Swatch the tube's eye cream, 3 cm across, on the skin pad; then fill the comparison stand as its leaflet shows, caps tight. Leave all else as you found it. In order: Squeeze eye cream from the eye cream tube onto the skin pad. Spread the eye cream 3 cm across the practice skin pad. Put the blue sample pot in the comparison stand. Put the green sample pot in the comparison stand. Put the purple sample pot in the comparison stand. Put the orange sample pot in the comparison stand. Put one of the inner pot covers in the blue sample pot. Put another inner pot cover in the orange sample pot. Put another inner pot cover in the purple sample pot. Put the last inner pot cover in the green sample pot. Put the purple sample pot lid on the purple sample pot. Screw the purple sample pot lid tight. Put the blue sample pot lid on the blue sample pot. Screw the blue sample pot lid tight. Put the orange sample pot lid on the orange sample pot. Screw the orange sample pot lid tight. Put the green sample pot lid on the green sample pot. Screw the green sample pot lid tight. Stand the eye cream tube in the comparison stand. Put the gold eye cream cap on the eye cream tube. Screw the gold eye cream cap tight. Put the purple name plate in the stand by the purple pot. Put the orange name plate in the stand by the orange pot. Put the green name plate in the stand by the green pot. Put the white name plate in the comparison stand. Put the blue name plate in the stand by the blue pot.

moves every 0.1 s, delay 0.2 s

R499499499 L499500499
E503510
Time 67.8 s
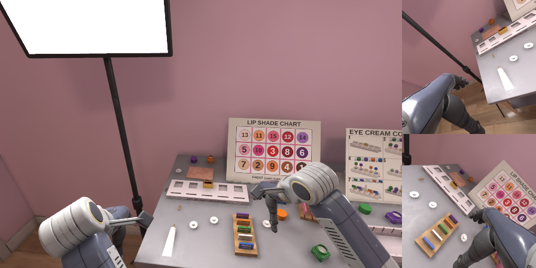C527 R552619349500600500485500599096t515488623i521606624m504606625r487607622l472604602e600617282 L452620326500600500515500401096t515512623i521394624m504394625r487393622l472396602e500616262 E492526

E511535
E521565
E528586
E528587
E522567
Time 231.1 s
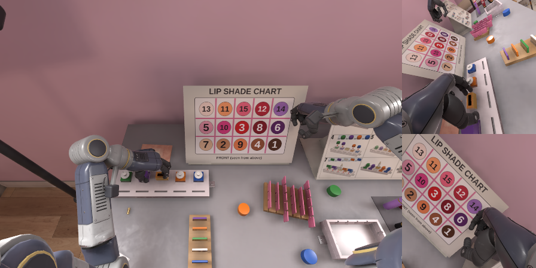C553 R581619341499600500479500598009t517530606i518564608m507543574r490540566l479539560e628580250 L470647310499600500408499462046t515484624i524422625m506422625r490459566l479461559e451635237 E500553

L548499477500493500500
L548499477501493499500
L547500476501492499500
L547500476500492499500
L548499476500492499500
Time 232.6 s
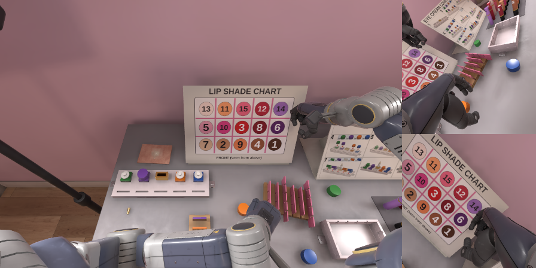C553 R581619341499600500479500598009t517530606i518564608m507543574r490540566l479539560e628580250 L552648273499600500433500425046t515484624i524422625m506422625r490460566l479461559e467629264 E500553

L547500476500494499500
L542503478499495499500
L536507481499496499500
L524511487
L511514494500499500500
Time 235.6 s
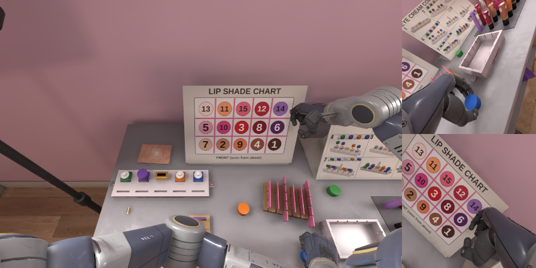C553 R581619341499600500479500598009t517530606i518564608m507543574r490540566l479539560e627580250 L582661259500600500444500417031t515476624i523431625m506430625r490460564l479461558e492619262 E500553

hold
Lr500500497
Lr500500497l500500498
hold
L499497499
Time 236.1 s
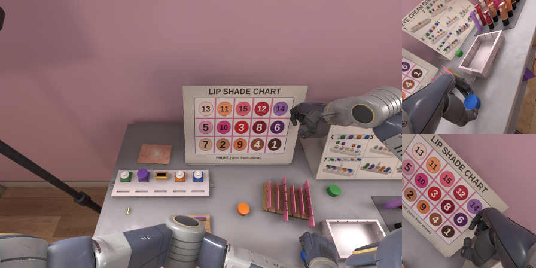C553 R581619341499600500479500598009t517530606i518564608m507543574r490540566l479539560e627580250 L582661259500600500444500417030t515476624i524431625m507430625r490460560l479460554e492619262 E500553

L499493500m499508498r500499498l500499499
L496485502500498500500
L492477504500496500500
L485472510500494500500r499499499l500499499
L476470517500492500500
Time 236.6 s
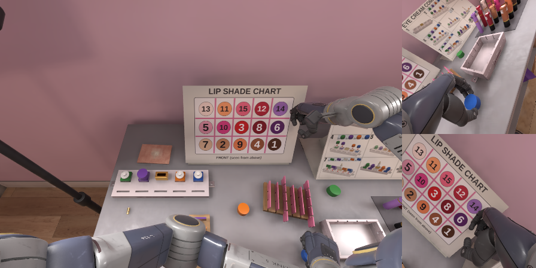C553 R581619341499600500479500598009t517530606i518564608m507543574r490540566l479539560e627580250 L581656259500600500445500416030t515476624i524431625m506431625r490459557l479459552e492618263 E500553

L467476523500490500500e485506512
L461484528500489501500r500498499
L457492531500487501500
L457497531501486500500
L457500531501485501500
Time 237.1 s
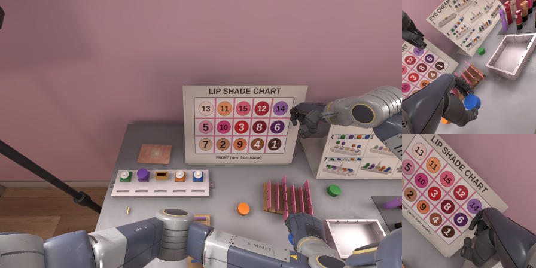C553 R581619341499600500479500598009t517530606i518564608m507543574r490540566l479539560e627580250 L565644271500600499461500408030t515476624i523431625m506431625r490458556l478458551e483622267 E500553

L456500531500485501500
L456500531500485501500
L456500531501484501500
L457500531501484501500
L457500531500485500500
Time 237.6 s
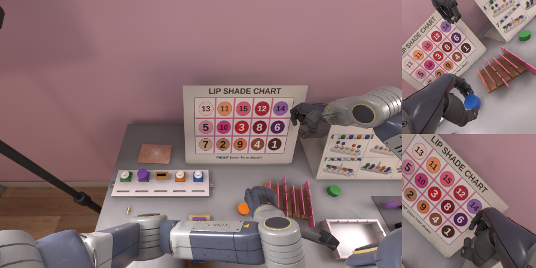C553 R581619341499600500479500598009t517530606i518564608m507543574r490540566l479539560e628580250 L542643289500600500488500401030t515476624i523431625m506431625r490457556l478458551e467629265 E500553

L457500531500486500500
L457500531501487501500
L457500531501488501500
L459501530500488500500
L463502526500491500500
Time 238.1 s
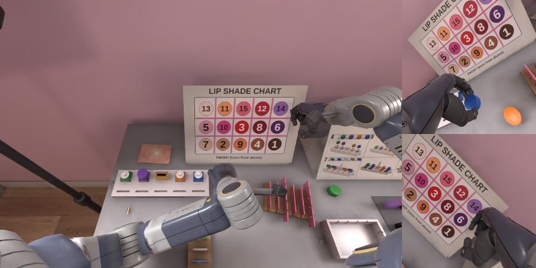C553 R581619341499600500479500598009t517530606i518564608m507543574r490540566l479539560e628580250 L518644306500600500516500401030t515476624i523431625m506431625r490457556l478458551e457632259 E500553

L469503522501494500500
L479505514501495500500
L488507507
L494505503500499501500
hold
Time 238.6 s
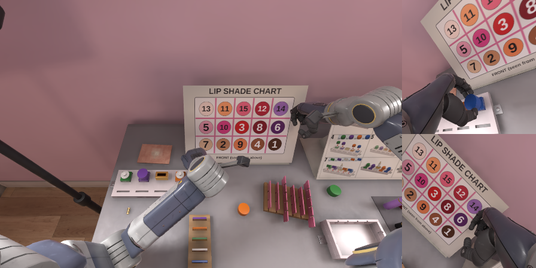C553 R581619341499600500479500598009t517530606i518564608m507543574r490540566l479539560e628580250 L502646318500600500529500404030t515476624i523431625m506431625r490457556l478458551e453634254 E500553

hold
hold
L500500499
L500503499
L500504499
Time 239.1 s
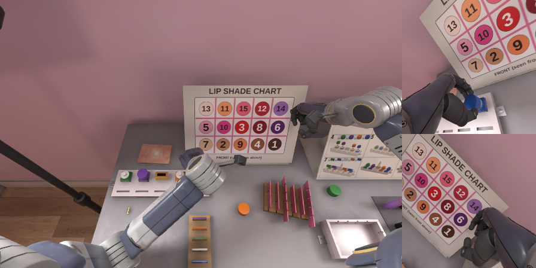C553 R581619341499600500479500598009t517530606i518564608m507543574r490540566l479539560e628580250 L501647319500600500530500404030t515476624i523431625m506431625r490457556l478458551e453634255 E500553

L499505499
L499505499
L499504499
L499504499
L499504499
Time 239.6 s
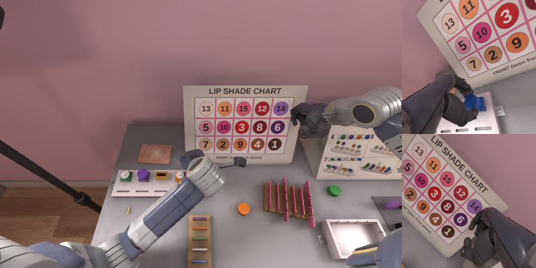C553 R581619341499600500479500598009t517530606i518564608m507543574r490540566l479539560e628580250 L501649319500600500529500404030t515476624i523431625m506431625r490457556l478458551e452634253 E500553

L499503499
hold
hold
L499500499t500484496m501507498
L499498499
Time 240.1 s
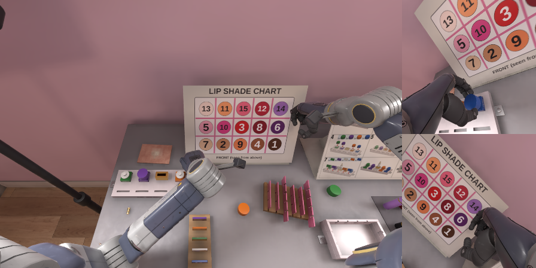C553 R581619341499600500479500598009t517530606i518564608m507543574r490540566l479539560e628580250 L501651319500600500530500404030t515476624i523431625m506431625r490457556l478458551e452634252 E500553

L500496499
L500496500
R499499499 L499497499
hold
hold
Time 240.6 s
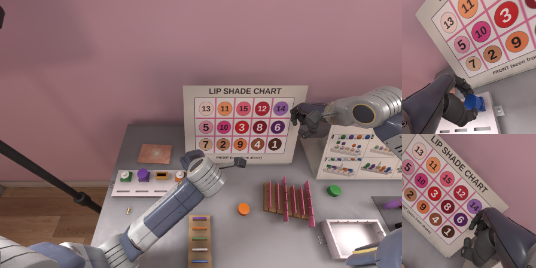C553 R581619341499600500479500598009t517530606i518564608m507543574r490540566l479539560e628580250 L502649319500600500529500404030t514476624i524431625m507431625r490457556l478458551e452634253 E500553

hold
L499500500
L499501500
L498503499
L498504499
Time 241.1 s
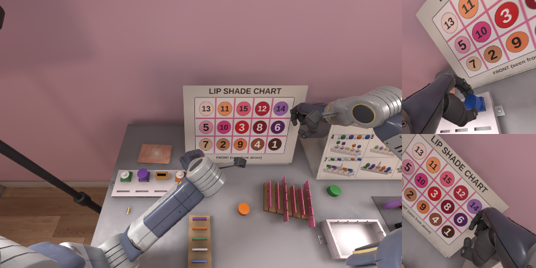C553 R581619341499600500479500598009t517530606i518564608m507543574r490540566l479539560e628580250 L501649319500600500529500404030t514476624i524431625m507431625r490457556l478458551e452634253 E500553

L499503499
hold
Lt502485496
hold
hold
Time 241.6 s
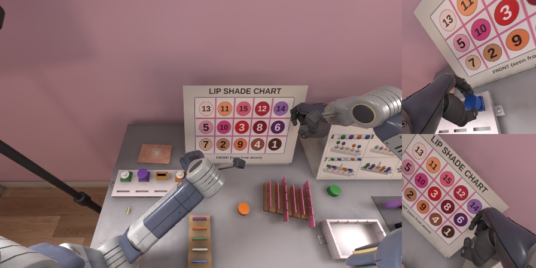C553 R581619341499600500479500598009t517530606i518564608m507543574r490540566l479539560e628580250 L501651319500600500530500404030t514476624i524431625m507431625r490457556l478458551e452634252 E500553

L499501499
L499502499
L499502499
L499501499500503500500t502485497i499507499m499507498
L499501499500521500500
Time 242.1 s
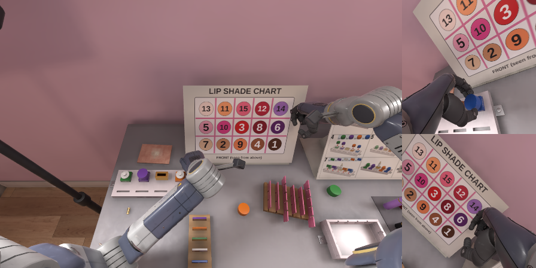C553 R581619341499600500479500598009t517530606i518564608m507543574r490540566l479539560e628580250 L501652319500600500529500404030t515476624i524432625m507431625r490457556l478458551e452634252 E500553

L498501499500541499500
L498500498500549499500
L498500499500549500500
L499501499500549500500
L499501499500550499500
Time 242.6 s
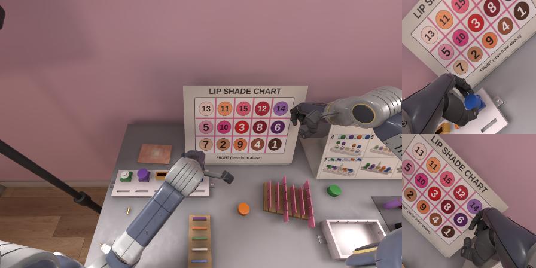C553 R581619341499600500479500598009t517530606i518564608m507543574r490540566l479539560e628580250 L501652319499600499470499404030t516476624i524431626m506431625r490457556l478458551e449635240 E500553

L499501500500552499500
L499500500500553499500t500486497i499508498
L499500500500553499500e493493544
L499501500500554499500
L498500500500554500500
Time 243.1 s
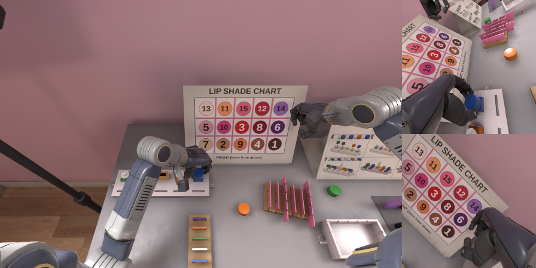C553 R581619341499600500479500598009t517530606i518564608m507543574r490540566l479539560e628580250 L501652319499600500404499470030t517476624i523431626m506431625r490457556l478458551e448634254 E500553

L499500500500554500500
L499500500499554500500t498486496m500506498
L499500500499553500500i499507498e501473549
L499500500500539500500t499494499i500503499m500503499e498476537
Lt501500500i500499500m500499500
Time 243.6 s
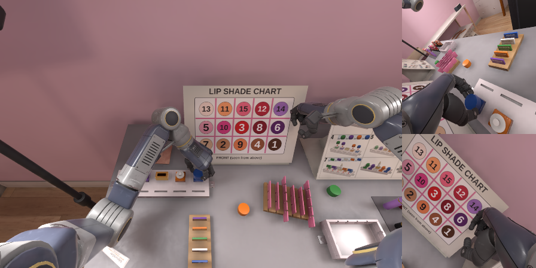C553 R581619341499600500479500598009t517530606i518564608m507543574r490540566l479539560e628580250 L501652319500600500425500566030t516476624i524431625m506431625r490457556l478458551e446623281 E500553

L499500499500501500500t501502500i500499500m500499500e495496506
L499500499500496500500t500503500i500497500m500497500e493498502
L498499499500482500500t500504500i500496500m500496500e492506490
L499499499500463500500t499504500i500494500m500495500r500502502l500501501
L499500498500452500500i500496500r500501504l501503503
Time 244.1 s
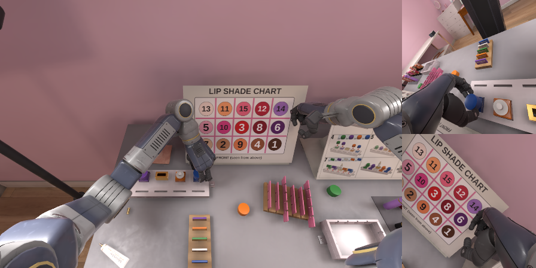C553 R581619341499600500479500598009t517530606i518564608m507543574r490540566l479539560e628580250 L501652319500600500438500578035t517479624i524428625m506428625r490457556l478458551e443621283 E500553

L498499498500449500500t499501500i500498500r500503504l500502505
L499499498500449500500r500501506l500501503
L500499499500449500500t499500500r500500504l500500502
L500500499500448500500r500500504l501500502
L499500499501448500500
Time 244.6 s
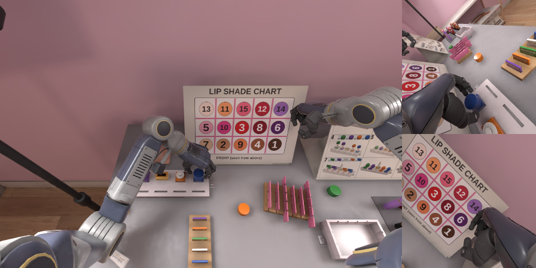C553 R581619341499600500479500598009t517530606i518564608m507543574r490540566l479539560e628580250 L501652319500600500400500498043t516482624i524424625m506424625r490460562l478461555e444633258 E500553

L499500498501450500500r500500502
L500500498500451500500r500500502l500500502
L500500499500451501500
L501500499500451501500l500500502
L501500499500451501500t500498500i500501500m500501500
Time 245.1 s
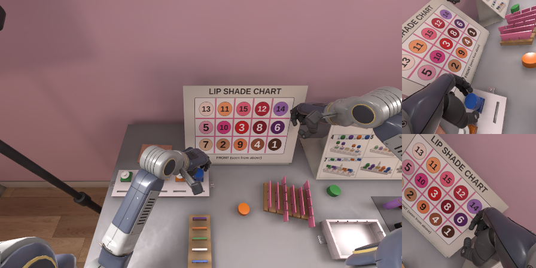C553 R581619341499600500479500598009t517530606i518564608m507543574r490540566l479539560e628580250 L501652319501600499446500416043t515482624i524424625m506424625r490460566l479461558e448635239 E500553

L500500499501451501500t500494499i500503499m500503499r500500499l501500500
L500500500501458501500t500495500i500505500m500505500r500500499l500500501
L500499500500477501500i500505500m500505500r499500500
L500499499500492501500t500498500m500504500r500500501
L499500498500499500500t500497500i500505500m500505500
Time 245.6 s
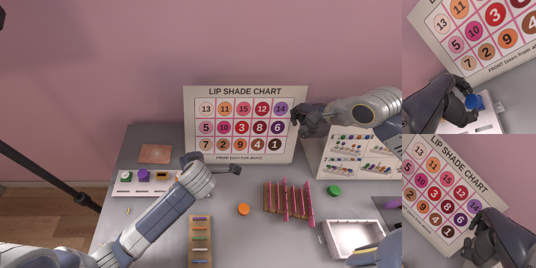C553 R581619341499600500479500598009t517530606i518564608m507543574r490540566l479539560e628580250 L501652319500600501527500404035t515478624i524427625m506428625r490460566l479461560e449634252 E500553

Lt500498500i500501500m500501500l501500499
L499500499499501500500t500492499i499503499m500503499r500500498l501500498
Lt501486497i499505499m500504498r500500497l501500497
Lt501486497m500506498
Lt501486497i499507499m500507498r500500497l501500497
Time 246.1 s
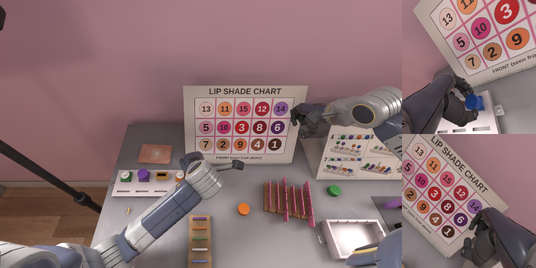C553 R581619341499600500479500598009t517530606i518564608m507543574r490540566l479539560e628580250 L501652319500600500529500404032t515477624i524430625m506430625r490460566l479461559e449634253 E500553

Li499508498r500500497
L499500499500508500500l500500497
L499501499500528500500r500500497
L499501498500544500500
L499501498500549500500r500499497l500499498
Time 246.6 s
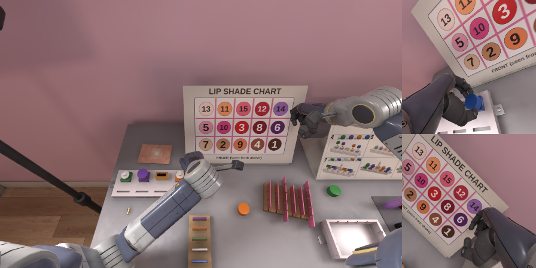C553 R581619341499600500479500598009t517530606i518564608m507543574r490540566l479539560e628580250 L501652319500600499518499402030t515476624i524431625m506431625r490460561l479461555e448635248 E500553

L499501499500549500500
L499501499500549499500
L499501499500551499500r500499498l500499499
L499501499500552499500
L499501499500553499500
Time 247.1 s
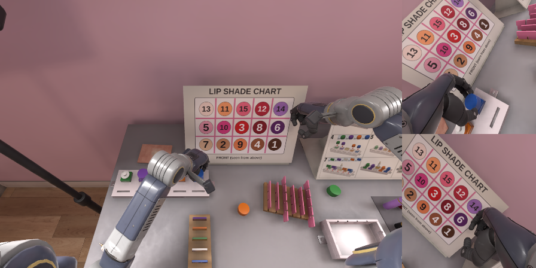C553 R581619341499600500479500598009t517530606i518564608m507543574r490540566l479539560e628580250 L501653319499600499433499426030t515476624i524431625m506431625r490459558l479460553e448635243 E500553

L499501499500553500500r499499499l500499499
L499501499500553500500
L499500499499554500500
L499500499499554500500
L499501499499553500500
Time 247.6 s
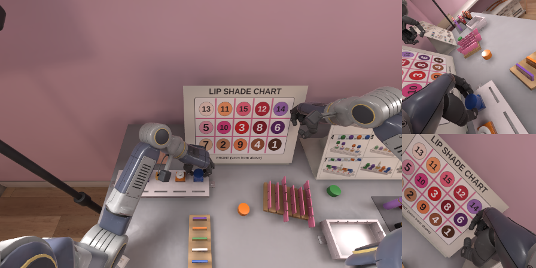C553 R581619341499600500479500598009t517530606i518564608m507543574r490540566l479539560e628580250 L501653319500600501404500527030t515476624i524431625m506431625r490458556l478458551e443629268 E500553

L499500499500550500500t501488497i500505499m500505498r500499500e499470549
L499500500500532500500t500496500i500502500m500502500e495476534
Lt500501500i500499500m500499500r500501500
L498500499500498500500t499502500i500498500m500498500r500501500e495497503
L498500499500492500500t499503500i500497500m500497500e492500498
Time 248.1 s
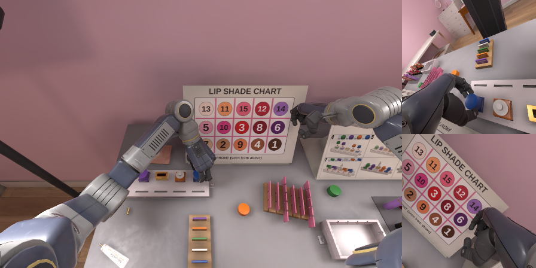C553 R581619341499600500479500598009t517530606i518564608m507543574r490540566l479539560e628580249 L501653319500600500444500583031t516476625i524430625m506431625r490457556l478458551e442618287 E500553

L499500499500476500500t500504500i500496500m500496500
L499499498500459500500t500504500m500495500r500502502l500501501
L499499498500450500500m500497500r500501506l501502505
L499499499501448500500i500499500r500501506l500501504
L500499499501448500500l501502504
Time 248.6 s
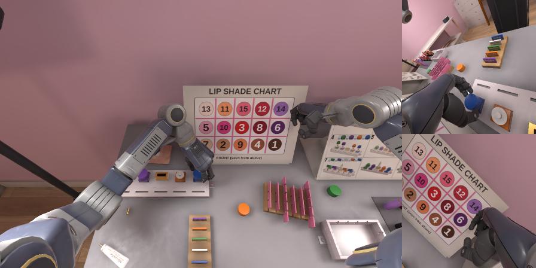C553 R581619341499600500479500598009t517530606i518564608m507543574r490540566l479539560e628580249 L501653319500600500413500549041t515481625i524425625m506425625r490459557l478459552e438626274 E500553

L500499499500449500500r500500502l501502503
L499500499500449500500r500500502l501501503
L499500499501449500500r500500502
L500500498501449500500r500500502
L500500498500449501500r500500502l500500501
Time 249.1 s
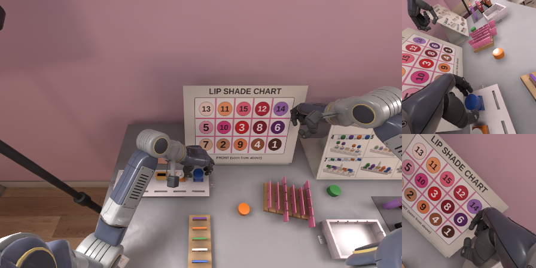C553 R581619341499600500479500598009t517530606i518564608m507543574r490540566l479539560e628580250 L501653319500600499411500454042t515482624i524425625m506425625r490460564l479462558e445635246 E500553

L500500499500450501500l500500501
L500500499501452501500t500498500i500501500m500501500
L500500499501453501500t500496500
L500500500500452501500t500499500
L501499500500463501500t500495500i500504500m500504500
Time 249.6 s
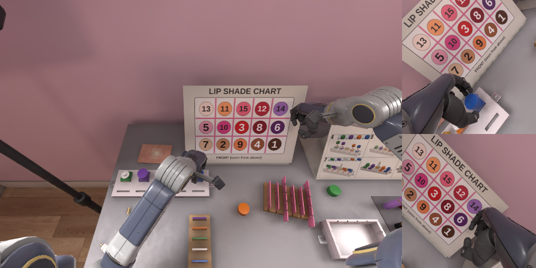C553 R581619341499600500479500598009t517530606i518564608m507543574r490540566l479539560e628580250 L501653319500600500486500401041t515481624i524425625m506425625r490460566l479461559e447635244 E500553

L501499499500482501500t500495500i500504500m500504500
Li500504500m500504500
Lt500501500i500504500m500504500
L499500499500502500500t500498499i500501500m500501500
Lt500491498i499503499m500503499r500500498l500499499
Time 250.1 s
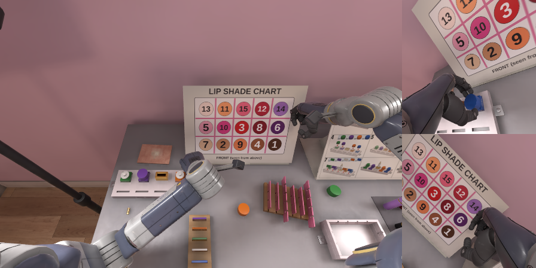C553 R581619341499600500479500598009t517530606i518564608m507543574r490540566l479539560e628580250 L501653319500600500530500405033t515477625i524429625m506429625r490460566l479461559e448633255 E500553

Lt501484496i499504499m500504498r500500497l501500497
L499500499i499505499m500506498
Lt501486497i499506499m500507498r500500497l501499497
Li499507499r500500497l501499497
L499500499500513500500t501485497i499508499m500508498
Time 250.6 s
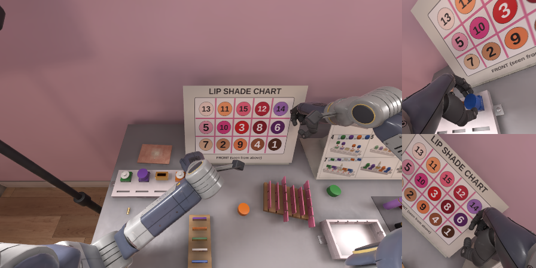C553 R581619341499600500479500598009t517530606i518564608m507543574r490540566l479539560e628580250 L501653319500600500528500404030t515475624i524430625m506429625r490460563l479461557e448634254 E500553

L499501499500533500500t501484496i499508498r500500497l500500498
L498501499500544500500l500500498
L498501499500547500500r500499497l500500498
L499501499500548500500
L499501500500549499500
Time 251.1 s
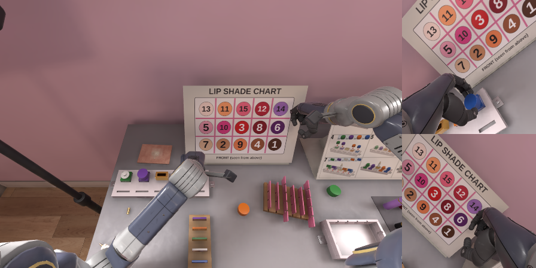C553 R581619341499600500479500598009t517530606i518564608m507543574r490540566l479539560e628580250 L501653319499600499479499402030t516475624i524430625m506430625r490460559l479460553e447635241 E500553

L498501500500550499500t500484496r500499499l500499499
L498501500500552499500
L499501500500554499500
L499500500500554499500r499499499l500499499e479487553
L499500500500554499500
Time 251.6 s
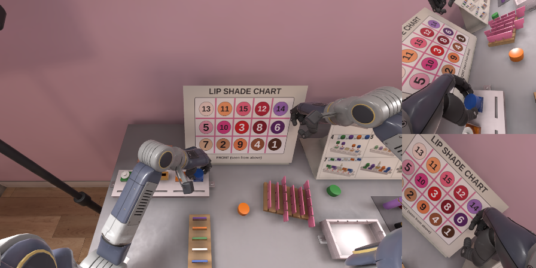C553 R581619342499600500479500598009t517530606i518564608m507543574r490540566l479539560e628580250 L501653319499600500408499461030t516475624i524430625m506430625r490458557l479459551e444634253 E500553

L499501500500554500500
L500500500499552500500
L500500500499543500500
L499500499500531500500t496484496r500499499
L499500499500517500500t493484496
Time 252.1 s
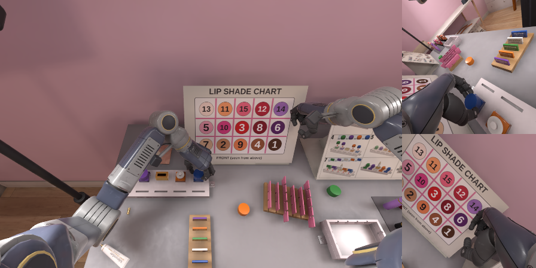C553 R581619341499600500479500598009t517530606i518564608m507543574r490540566l479539560e628580250 L501653319500600500421500561029t520475624i523430625m506431625r490458556l478458551e438622280 E500553

hold
Lt491484495m501505498
hold
Lt494489497i500506499m501504499
Lt497496500i500502500m500502500
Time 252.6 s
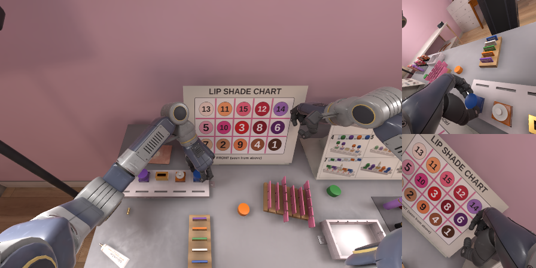C553 R581619341499600500479500598009t517530606i518564608m507543574r490540566l479539560e628580250 L501653319500600500430500571029t521475624i523429625m505431625r490457556l478458550e439620284 E500553

L499499498500500500500t500501500i500499500m500499500
Lt500502500i500498500m500498500
L499500499500501500500t500503500i500497500m500497500
L499499499t500504500i500496500m500496500
L499498499500500500500t500503500i500498500
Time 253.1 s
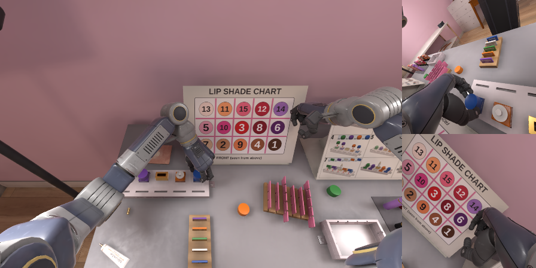C553 R581619341499600500479500598009t517530606i518564608m507543574r490540566l479539560e628580250 L501653319500600500430500571034t521477624i523428625m505429625r490457556l478458550e439620284 E500553

L499498500t498503500m500497500r500501502l500501501
L499497500500501499500t496502500m501498500r500502506l500502505
L499494499t496502500i500499500r500501505l500502504
L500492498500500500500t496503500i500497500m501497500r500501503l501501506
L504487495500496500500r500502504
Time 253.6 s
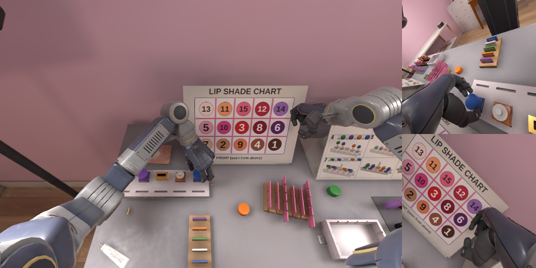C553 R581619341499600500479500598009t517530606i518564608m507543574r490540566l479539560e628580250 L501652319500600500431500572041t518481624i523425625m506425625r490459559l478460553e439620284 E500553

L509484492500492500500l501500504
L515487487500488500500r500501503l500500502
L520491483500485500500r500500502
L521494482500483500500l500500501
L521497483500482500500
